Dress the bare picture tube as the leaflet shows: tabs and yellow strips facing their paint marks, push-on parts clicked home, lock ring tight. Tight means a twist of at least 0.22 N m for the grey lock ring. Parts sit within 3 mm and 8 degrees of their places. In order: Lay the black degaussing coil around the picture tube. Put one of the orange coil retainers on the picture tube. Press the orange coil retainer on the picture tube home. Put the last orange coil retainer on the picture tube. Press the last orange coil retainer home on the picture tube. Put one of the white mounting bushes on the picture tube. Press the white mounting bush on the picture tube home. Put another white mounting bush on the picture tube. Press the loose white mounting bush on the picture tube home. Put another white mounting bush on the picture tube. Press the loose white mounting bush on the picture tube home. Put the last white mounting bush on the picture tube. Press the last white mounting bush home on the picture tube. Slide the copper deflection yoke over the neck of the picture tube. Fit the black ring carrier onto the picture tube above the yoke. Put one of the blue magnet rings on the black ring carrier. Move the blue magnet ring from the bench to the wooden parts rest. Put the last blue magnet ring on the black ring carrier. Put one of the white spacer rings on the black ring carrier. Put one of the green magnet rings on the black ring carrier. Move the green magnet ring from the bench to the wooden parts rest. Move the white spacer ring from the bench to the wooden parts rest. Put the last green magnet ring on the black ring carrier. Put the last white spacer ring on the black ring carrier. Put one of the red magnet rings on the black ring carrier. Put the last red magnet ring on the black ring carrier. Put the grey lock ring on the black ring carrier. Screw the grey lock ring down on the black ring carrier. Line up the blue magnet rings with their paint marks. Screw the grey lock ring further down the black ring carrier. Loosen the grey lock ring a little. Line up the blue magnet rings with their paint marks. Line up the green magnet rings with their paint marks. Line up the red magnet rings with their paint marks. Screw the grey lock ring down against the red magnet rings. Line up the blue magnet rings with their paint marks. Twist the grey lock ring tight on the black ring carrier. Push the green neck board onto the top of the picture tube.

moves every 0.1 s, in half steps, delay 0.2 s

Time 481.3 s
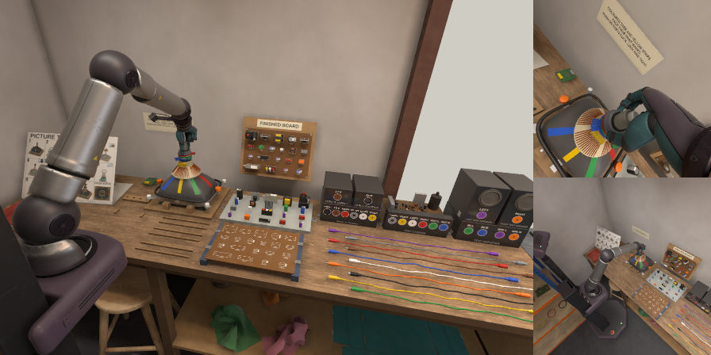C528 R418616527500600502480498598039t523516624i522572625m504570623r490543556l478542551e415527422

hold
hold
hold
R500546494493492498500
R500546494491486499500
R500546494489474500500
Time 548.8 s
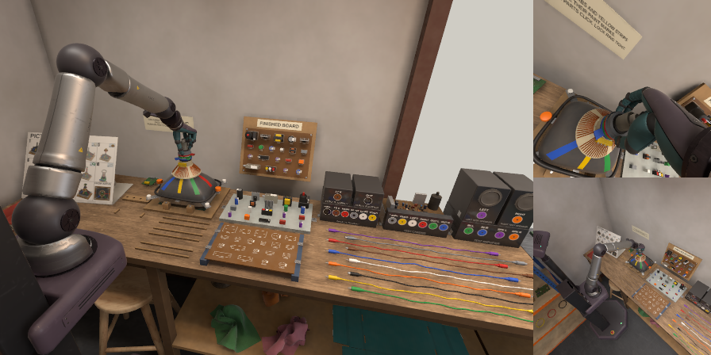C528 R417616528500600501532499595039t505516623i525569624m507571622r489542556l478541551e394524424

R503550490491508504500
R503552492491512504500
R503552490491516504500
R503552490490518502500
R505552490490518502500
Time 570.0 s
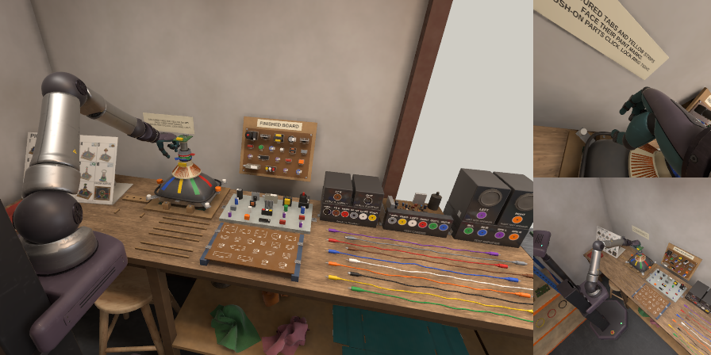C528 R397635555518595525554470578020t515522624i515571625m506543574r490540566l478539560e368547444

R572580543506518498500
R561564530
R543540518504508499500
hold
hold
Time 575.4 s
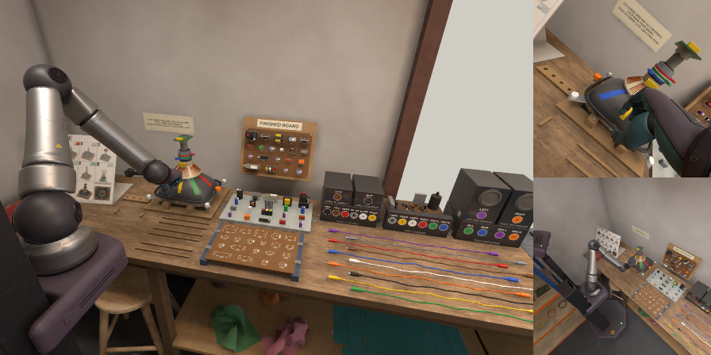C528 R414649492496595530494470595020t515522624i515571625m506543574r490540566l478539560e370541441

R614530473504478499500e613568549
R581520482
R545512489501492502500
R519504495
hold
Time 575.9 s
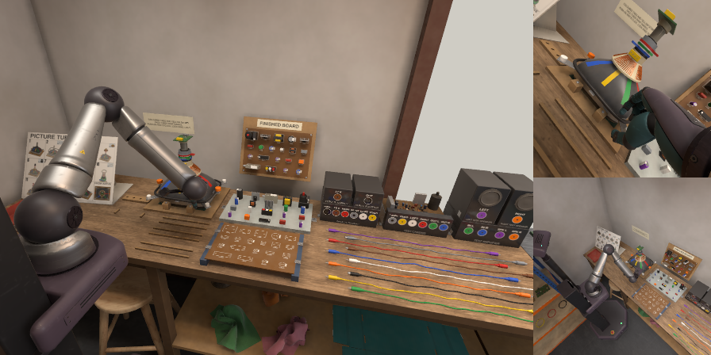C528 R437655486493594533479466592020t515522624i515571625m506543574r490540566l478539560e390553451

hold
hold
R500512500
R501524502
R501530502502500499500
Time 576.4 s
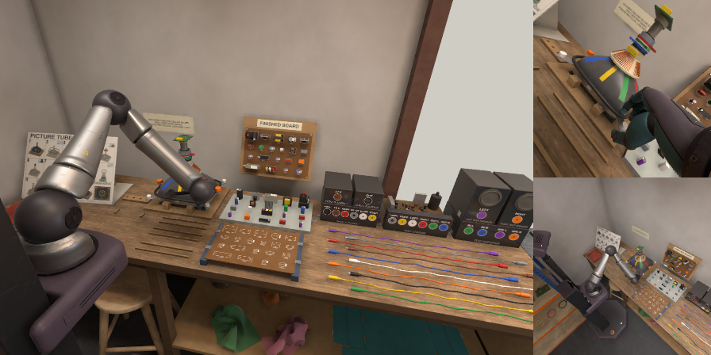C528 R438656486492594533478466592020t515522624i515571625m506543574r490540566l478539560e391554451

R501528502
R499520498
R499514498
R499510503
R500506504
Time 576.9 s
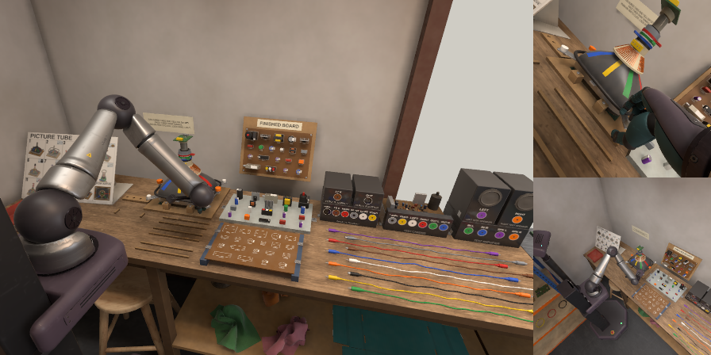C528 R438661486492594534478465591020t515522624i515571625m506543574r490540566l478539560e393558453

R498502507
hold
R498498505
R498498505
hold
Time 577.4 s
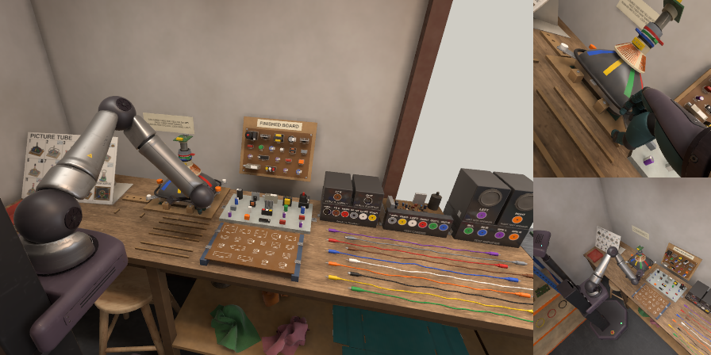C528 R438662487492594534478465591020t515522624i515571625m506543574r490540566l478539560e393558453

hold
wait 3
R498498501
R496498501
hold
hold
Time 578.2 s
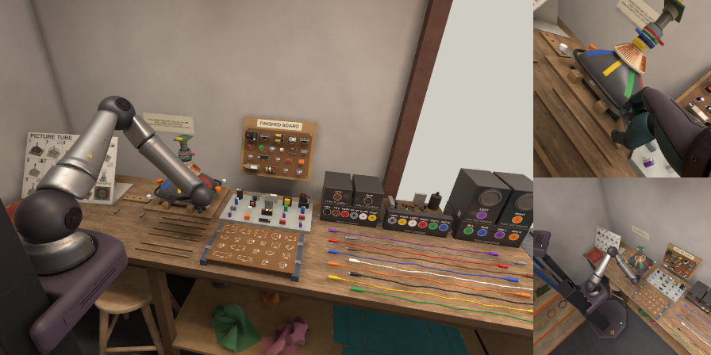C528 R437662488492594534478465591020t515522624i515571625m506543574r490540566l478539560e392558453

hold
hold
R498500501
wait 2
R497498499
hold
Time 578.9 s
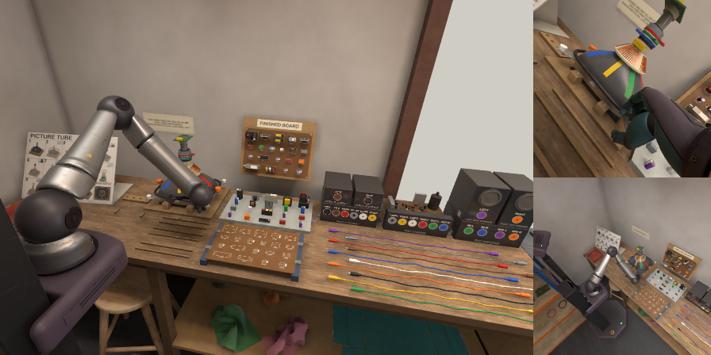C528 R437662489492594534478465591020t515522624i515571625m506543574r490540566l478539560e392558453

R499498498
hold
hold
R503500490
R502496484
R502484484
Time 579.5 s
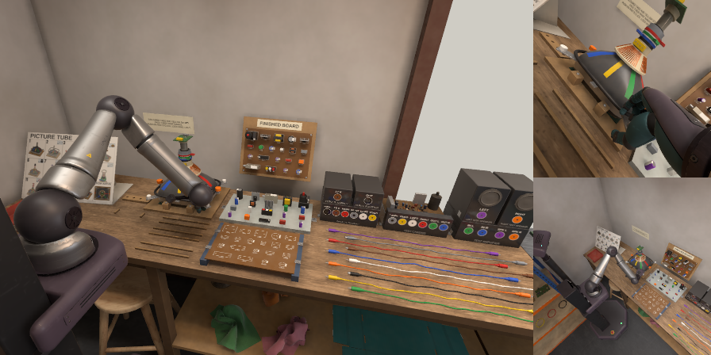C528 R436662489492594534478465591020t515522624i515571625m506543574r490540566l478539560e392558453

R502468489
R500454494e482470486
R499442496
R489426500499506498500
R480408503500514494500t500494500i500506500
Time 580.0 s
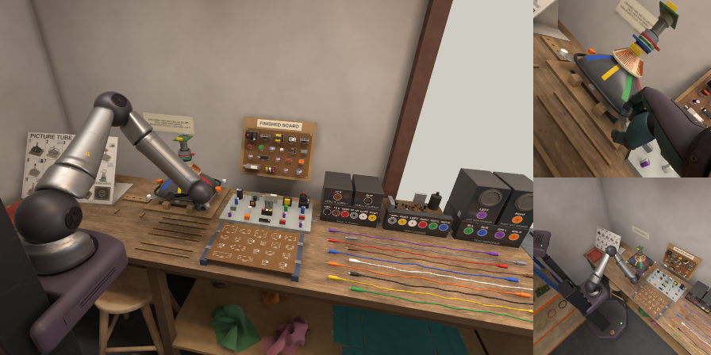C528 R437656487492594534478465591020t515522624i515571625m506543574r490540566l478539560e390554451

R465390505502530484500t500482500i500518500e391398424
R453378507507548474500t500480500i500520500e356384388
R448378505512560465500e353380357
R448386503516566464500e370392340
R451396500515566466500e380418340
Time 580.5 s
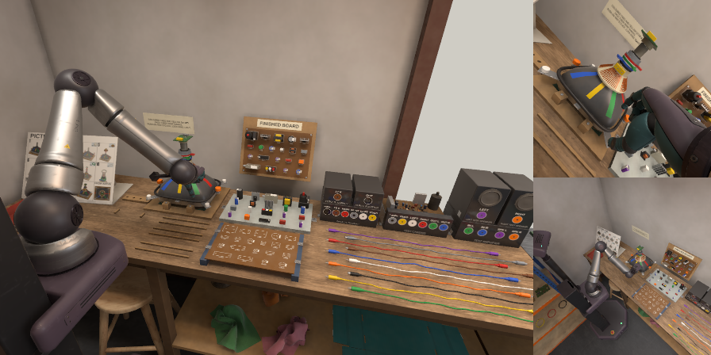C528 R431635489511593536494464593048t515504624i515591626m506543574r490540566l478539560e370534435

R446392499510558477500e392440338
R442382501504548488500e418450337
R445386502496526506500e500430344
R455400505489506521500e588416357
R465416505483490532500
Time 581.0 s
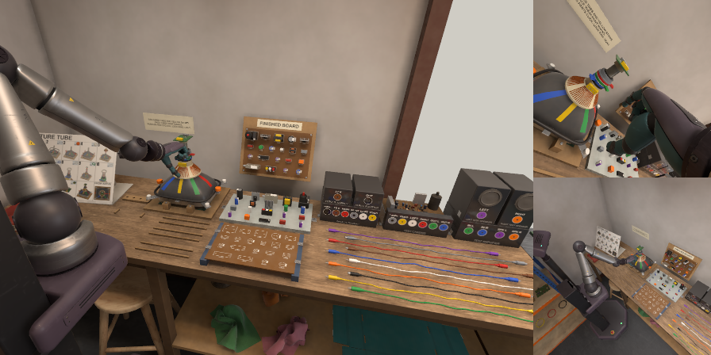C528 R422612490538587533521457588051t515501624i515592626m506543574r490540566l478539560e351519403

R476426505483484532500
R482436505484486525500
R488446502490488519500
R490454502492490514500
R490460502492492514500
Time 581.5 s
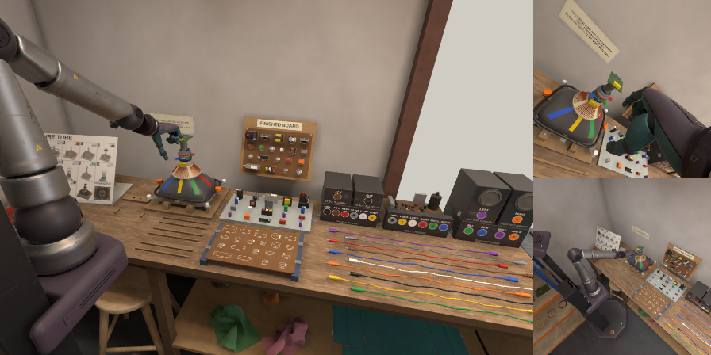C528 R416599491519595524522472593051t515501624i515592626m506543574r490540566l478539560e379507383

R487462501492492514500
R485466501492492514500
R484466502492492514500
R482458503492494514500
R480450503494498511500
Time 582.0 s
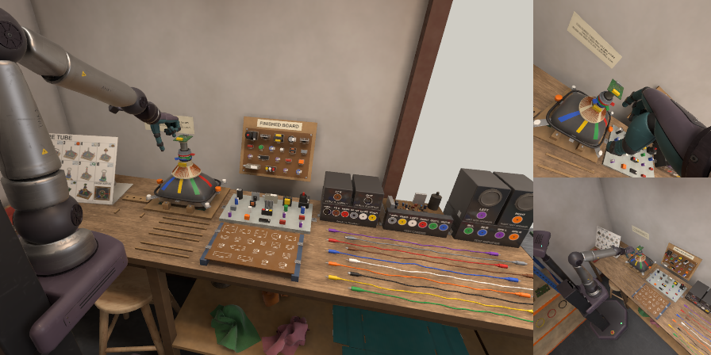C528 R413592491509598520520479596051t515501624i515592626m506543574r490540566l478539560e385507378

R484460502
hold
R497490499
hold
hold
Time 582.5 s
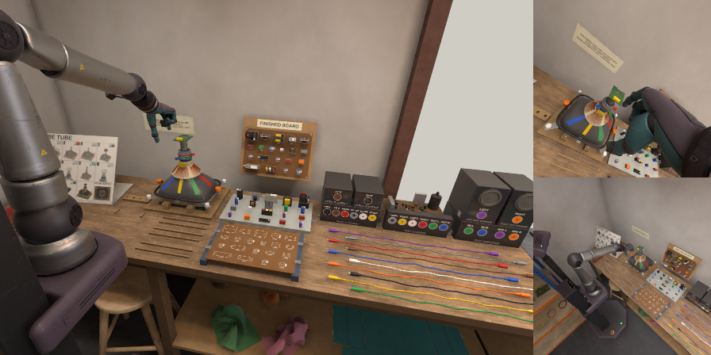C528 R410585492504598517520482596051t515501624i515592626m506543574r490540566l478539560e386507376

hold
hold
hold
hold
hold
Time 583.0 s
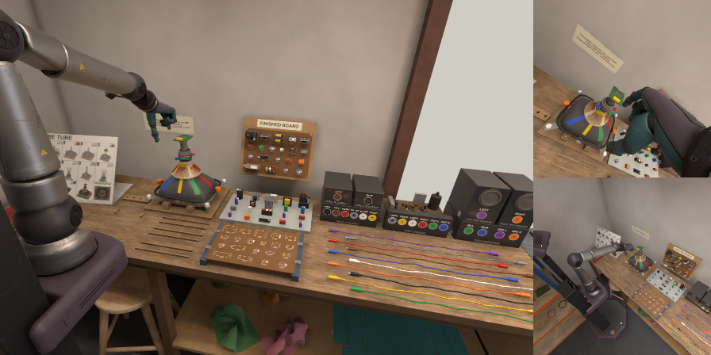C528 R410585492504598517520482596051t515501624i515592626m506543574r490540566l478539560e386507376

hold
hold
hold
hold
hold
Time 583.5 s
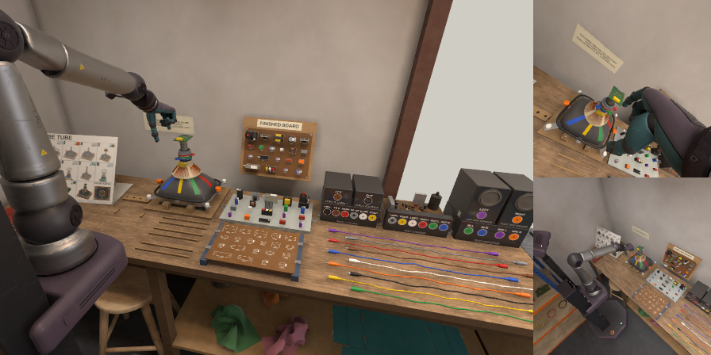C528 R410585492504598517520482596051t515501624i515592626m506543574r490540566l478539560e386507376

done
